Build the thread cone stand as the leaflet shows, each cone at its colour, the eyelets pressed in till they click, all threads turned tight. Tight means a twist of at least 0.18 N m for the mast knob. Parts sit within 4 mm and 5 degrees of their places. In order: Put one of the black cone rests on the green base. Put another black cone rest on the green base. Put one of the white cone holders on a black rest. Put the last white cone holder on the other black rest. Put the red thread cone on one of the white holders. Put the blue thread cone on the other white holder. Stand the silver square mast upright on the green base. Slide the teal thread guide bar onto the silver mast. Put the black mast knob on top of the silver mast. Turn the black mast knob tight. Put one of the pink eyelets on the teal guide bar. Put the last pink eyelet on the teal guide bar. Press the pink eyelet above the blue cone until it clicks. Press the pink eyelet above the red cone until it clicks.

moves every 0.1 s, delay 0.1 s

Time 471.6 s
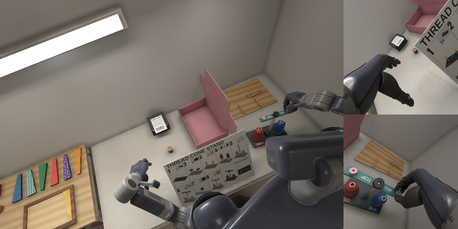C555 R611727393500600500483500598007t515534624i525556626m506558625r490543556l478542551e676658319 L435731322500600500498500400096t515512623i521394624m504394625r487393622l472396602e475737275

Rt500499499i500503500m501503500
Rt500497499i500503500m500504500
Rt500496500i500504500m500505500
Rt500492500i499511499m500508500r500498503l500499504
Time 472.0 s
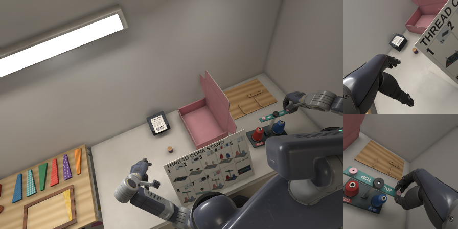C555 R611726393500600500483500598013t515532624i525559626m507561625r490543556l478542551e676658319 L435731322500600500498500400096t515512623i521394624m504394625r487393622l472396602e475737275

Rt500495500i499509499m500505500l500499503
Rt500497500i499505499r500498507l501498506
Rr500500504l500500503
Rr500500503l500500503
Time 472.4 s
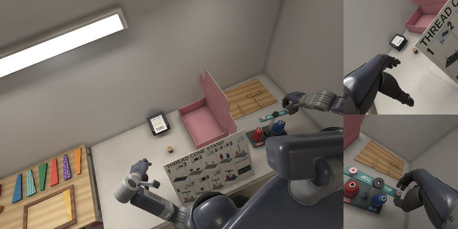C555 R611726393500600500483500598027t515526624i524568625m507567625r490541561l478540556e676658319 L435731322500600500498500400096t515512623i521394624m504394625r487393622l472396602e475737275

Rr500500502l500500502
Rr500500502
Rr500500502
Rr500500502l501500501
hold
Rr500499501
R500498499l500499501
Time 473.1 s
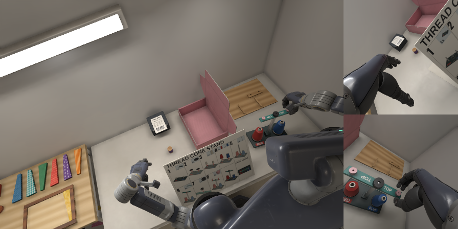C555 R611726393500600500483500598027t515526624i524568625m507567625r490541566l479540559e676658319 L435731322500600500498500400096t515512623i521394624m504394625r487393622l472396602e475737275

R500491499
R500484498500501500500
R498482495499505501500
R497484493498509501500e499494503
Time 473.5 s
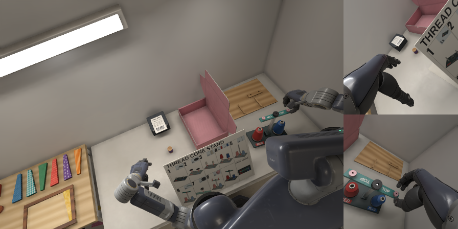C555 R611722392500600500484501599027t515526624i524568625m507567625r490540566l478539560e676656318 L435731322500600500498500400096t515512623i521394624m504394625r487393622l472396602e475737275

R495489490498513500500e500503510
R495495489497516500500
R495498489497517501500
R495498489497518501500
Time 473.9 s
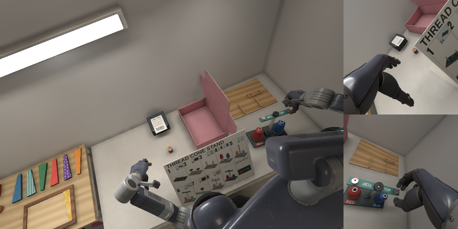C555 R609718388499600496505504600027t515526624i524568625m507567625r490540566l478539560e675655321 L435731322500600500498500400096t515512623i521394624m504394625r487393622l472396602e475737275

R495498488497518500500
R495498487497517500500e494499524
R495498487497517501500e495508524
R495498488497517501500e493505525
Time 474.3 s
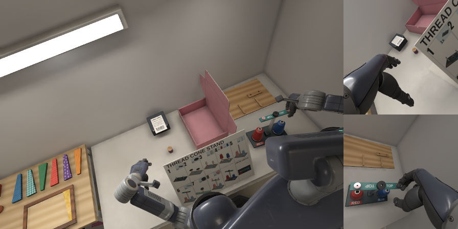C555 R606717382496600492534509594027t515526624i524568625m507567625r490540566l478539560e672654333 L435731322500600500498500400096t515512623i521394624m504394625r487393622l472396602e475737275

R495498489497517500500
R495498490497515500500
R496498492497512501500
R498499494498508501500
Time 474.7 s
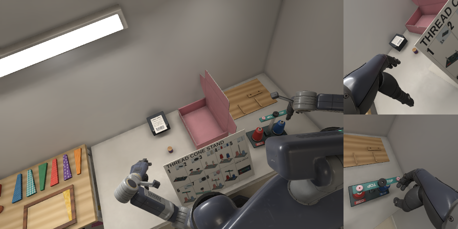C555 R604717379494599489552513584027t515526624i524568625m507567625r490540566l478539560e669653340 L435731322500600500498500400096t515512623i521394624m504394625r487393622l472396602e475738275

R500500496499504500500
hold
hold
R500499499
hold
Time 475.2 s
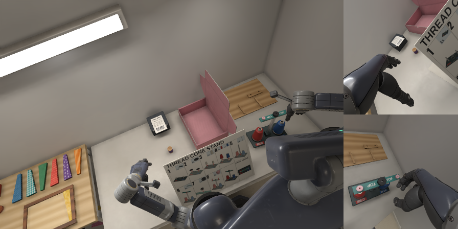C555 R604717378493599488557514581027t515526624i524568625m507567625r490540566l478539560e668653343 L435731322500600500498500400096t515512623i521394624m504394625r487393622l472396602e475737275

Rt515507500i501511501m500505502r500500501
Rt539524493i503536498m500522505r500500517l500500504
Rt549543478i503559485m499556498r496527548l497508530
Rt535556462i501557475m498568484r493579546l487543544
Rt503557456i500537477m498558474r493598515l480573526
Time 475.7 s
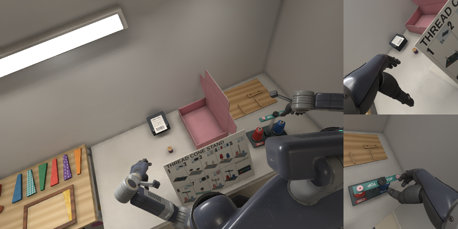C555 R604717378493599488557514581037t553547618i526603623m507593630r490541588l480539569e668653343 L435731322500600500498500400096t515512623i521394624m504394625r487393622l472396602e475737275

Rt490537470i500518485r496576484l484573495
Rt492516487i500505495m499508494r500524488l494538486
Rt497502499i500497503m499491508r501503497l499515489
Rt496492510i501488511m500447522r502472515l501496503
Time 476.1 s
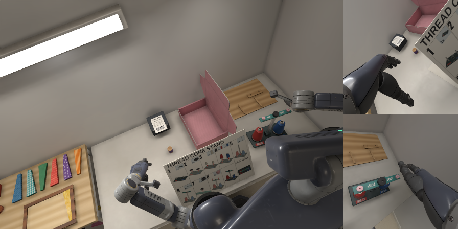C555 R604717378493599488557514581029t560601576i527641600m505650606r482639604l460616591e668653343 L435731322500600500498500400096t515512623i521394624m504394625r487393622l472396602e475737275

Rt488485516i502476518m501404498r505423507l506462515
Rt479481516i503479514m501408455r506405467l516425497
Rt478485510m500448440r505433441l517429462
Rt486492503i500491504m500486461r502477451l506459454
